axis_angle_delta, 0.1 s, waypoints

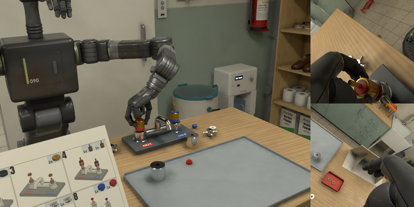R 437 39 1340, 0 0 -100, 100 0 0, 96, tips 15 -12 123, 21 106 124, 4 106 125, -13 107 122, -28 104 102. L 468 258 939, 1 0 -100, 20 98 0, 26, tips 14 -26 124, 24 -68 125, 6 -67 125, -10 -43 56, -22 -42 51. Camera 1453 -176 1402, -84 43 -34, 46 88 -4

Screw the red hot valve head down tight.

right position: -0.2 0.0 0.0; rotation: 0.03 0.14 -0.99 0.6
left position: -0.4 -0.1 0.0; rotation: -0.03 0.47 -0.88 1.8; gripper: 2.6; thumb: 0.0 0.1 0.0; index: 0.0 -0.1 0.0; middle: -0.1 -0.1 0.0; ring: 0.0 0.0 0.0; little: 0.0 0.0 0.0
